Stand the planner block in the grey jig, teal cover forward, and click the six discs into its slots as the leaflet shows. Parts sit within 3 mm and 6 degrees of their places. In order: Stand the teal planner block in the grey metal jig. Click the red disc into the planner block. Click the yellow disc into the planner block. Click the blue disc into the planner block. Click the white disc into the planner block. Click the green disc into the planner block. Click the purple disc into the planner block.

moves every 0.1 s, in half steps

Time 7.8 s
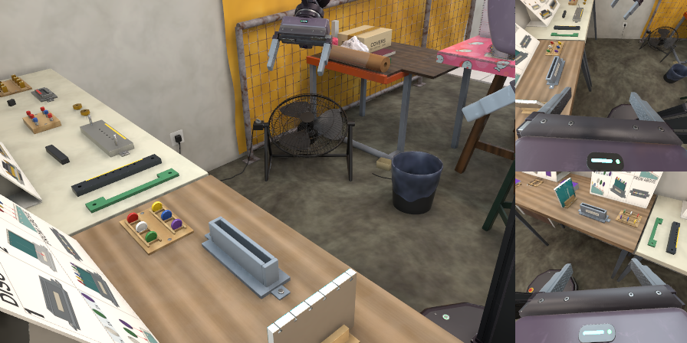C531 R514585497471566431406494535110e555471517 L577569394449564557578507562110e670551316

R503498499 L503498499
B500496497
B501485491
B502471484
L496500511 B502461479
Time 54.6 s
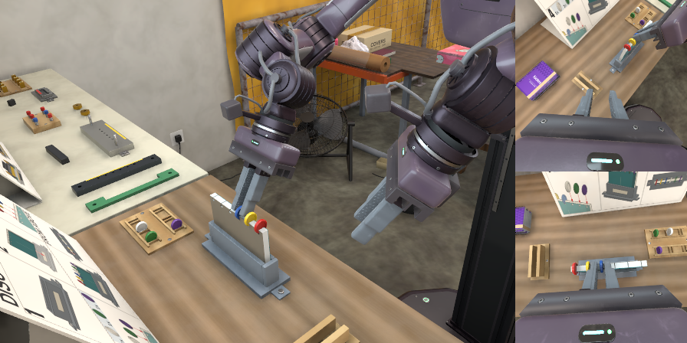C531 R485609394459585467437500578012e523568491 L526592357448584514526500597030e633534326

hold
hold
hold
R503496503
R503496503500500500488
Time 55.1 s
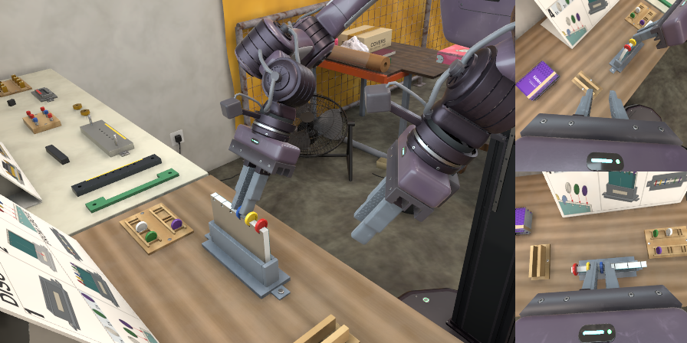C531 R485609394459585467437500578012e523568491 L526592357448584514526500597030e633534326

R501498502
hold
hold
hold
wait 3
R500490500
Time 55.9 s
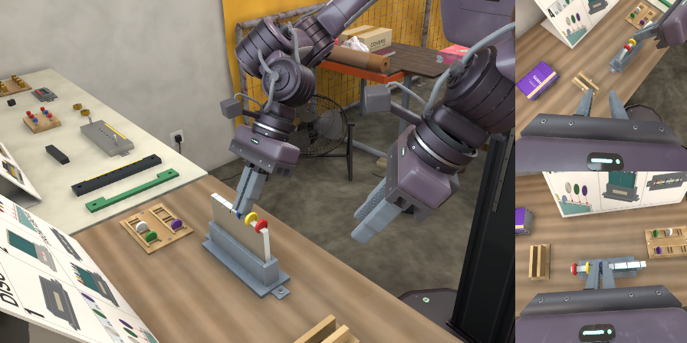C531 R485609394459585467437500578004e523568491 L526592357448584514526500597030e633534326

R501484498
R500494500
R501508502
R501516502
R503522503
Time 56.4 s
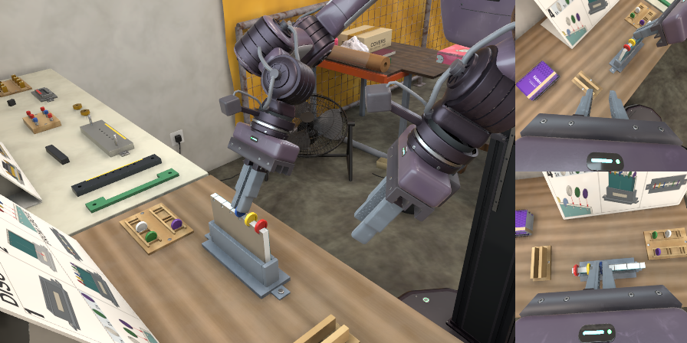C531 R485609393459585467437500578004e523567490 L526591357448584514526500597030e633534326

R501518502
hold
R501508502
R501500502
R501496502
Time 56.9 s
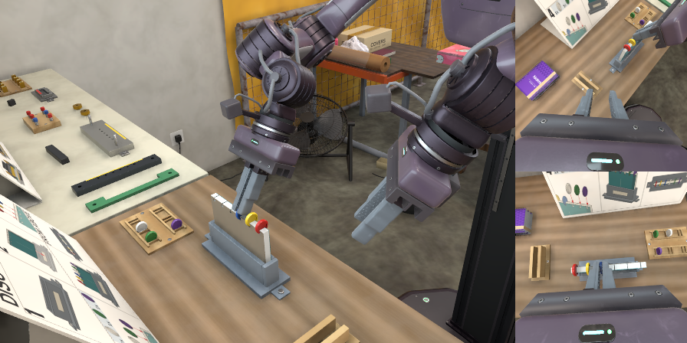C531 R485609393459585467437500578004e523568491 L526592357448584514526500597030e633534326

R501492502
R501490502
hold
hold
hold
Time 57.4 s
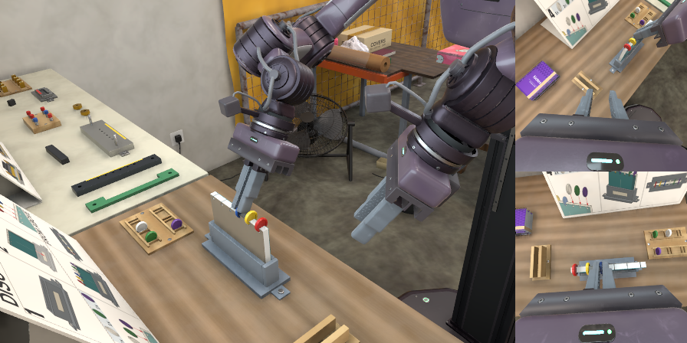C531 R485608393460585467437500578004e523567490 L526592357448584514526500597030e633534326

R502498501
hold
R501502502
R501506502
hold
hold
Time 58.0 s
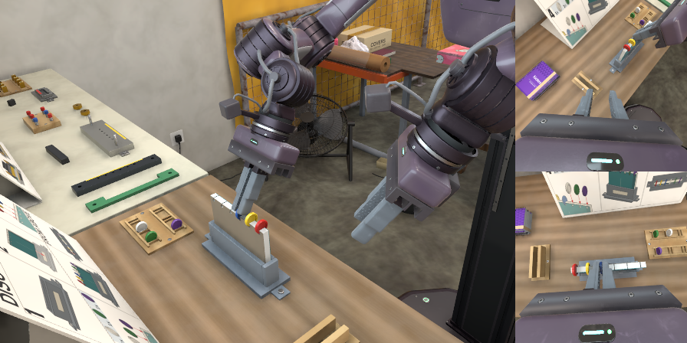C531 R485609393459585467437500578004e523567490 L526592357448584514526500597030e633534326

hold
hold
hold
R501500502500500500513
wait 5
R499486504
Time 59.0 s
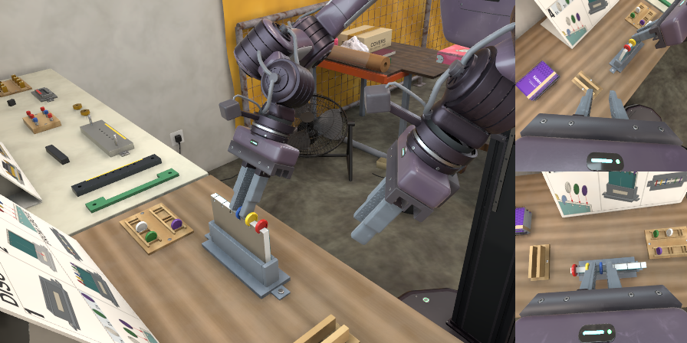C531 R485609393459585467437500578017e523567490 L526592357448584514526500597030e633534326

R491466508
R467464520
R436484536
R414508546e488486534
R409522549499500502500
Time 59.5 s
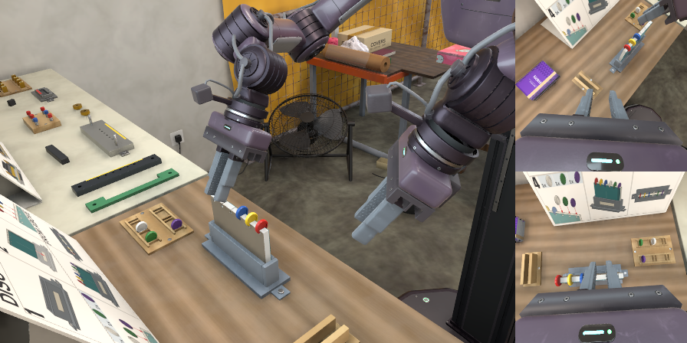C531 R472605400460585467437500578017e520564494 L526592357448584514526500597030e633534326

R411530549
R413534548498500501500
R418538547
R418542545
R419546543499500502500
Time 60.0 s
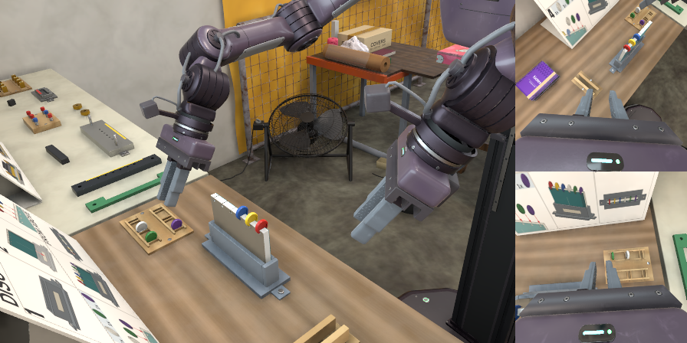C531 R448616412459585467437500578017e518560501 L526592357448584514526500597030e633534326

R424554541
R438556534
R458556523499500502500
R478548512
R495538505
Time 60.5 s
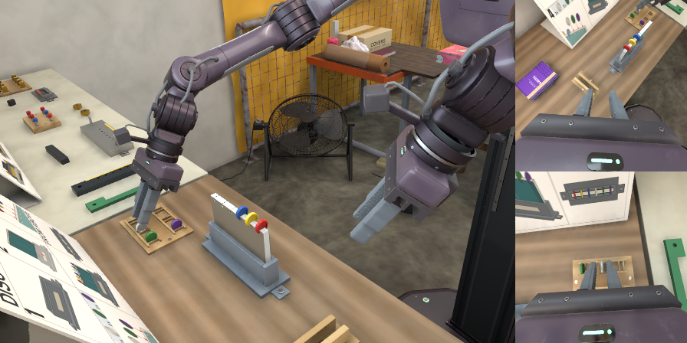C531 R432631420458584466437500578017e517559496 L525592357448584514526500597030e633534326

R503524503
R506510502
hold
hold
hold
R504498499
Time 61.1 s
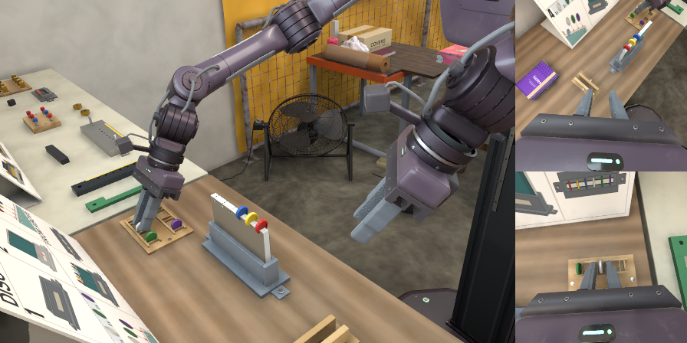C531 R432635421458584466437500578017e517559495 L526592357448584514526500597030e633534326

hold
R506498500
hold
hold
R501496502
R501496502500500500483
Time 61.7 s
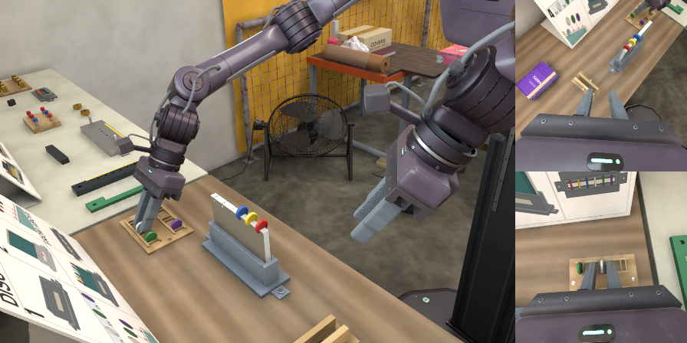C531 R432635420458584466437500578017e517560495 L526592357448584514526500597030e633534326

hold
hold
hold
hold
hold
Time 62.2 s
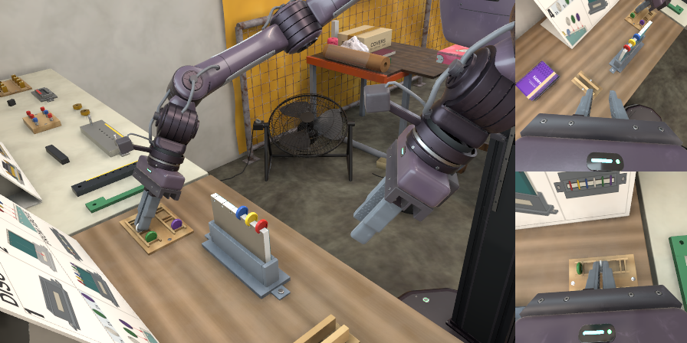C531 R432634420458584466437500578005e517559495 L526592357448584514526500597030e633534326

R504494499
R511476497
R523454492
R547442482
R567438476e509510521
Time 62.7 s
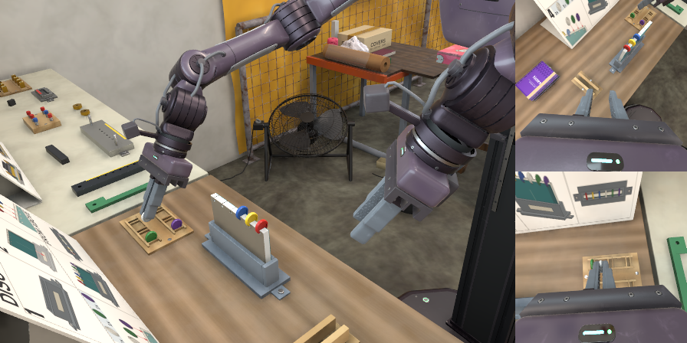C531 R439625417458584466437500578004e517559499 L526592357448584514526500597030e633534326

R575440469
R578444466
R581448465
R581450465
R583452465
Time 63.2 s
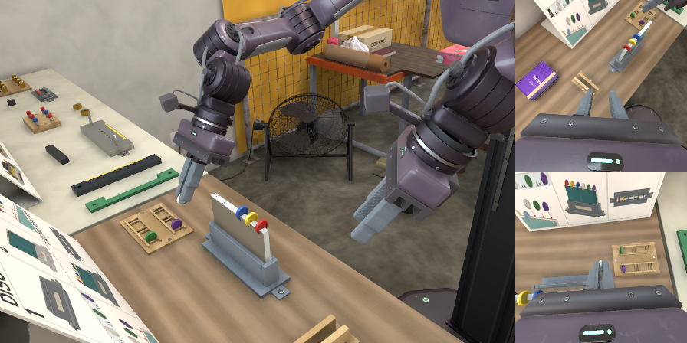C531 R459611409458584466437500578004e519562502 L526592357448584514526500597030e633534326

R585456464
R588464463501500498500
R583474465
R562494474
R537510486
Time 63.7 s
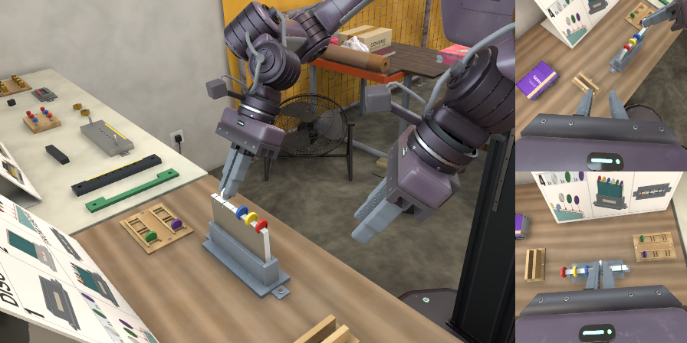C531 R481604399458585467437500578004e521566495 L526592357448584514526500597030e633534326

R518512495
hold
hold
hold
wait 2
R499498502
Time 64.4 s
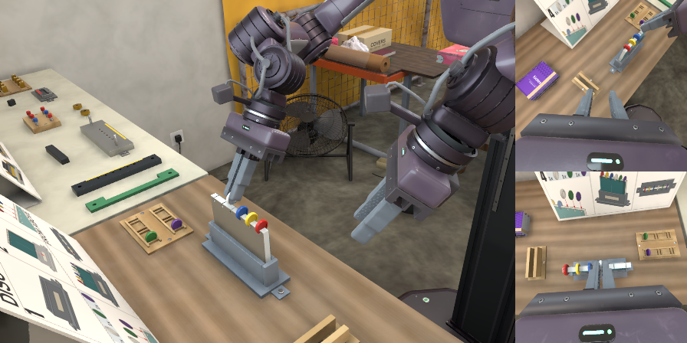C531 R482605398459585467437500578004e522566494 L526592357448584514526500597030e633534326

R499498504
hold
hold
hold
R502506501
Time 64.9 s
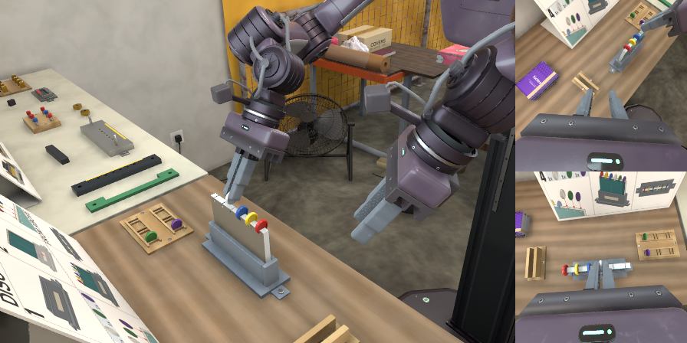C531 R481605398459585467437500578004e522566494 L526592357448584514526500597030e633534326

R502514501
R501516502e505508504
R501514502
R503516503
R503516503
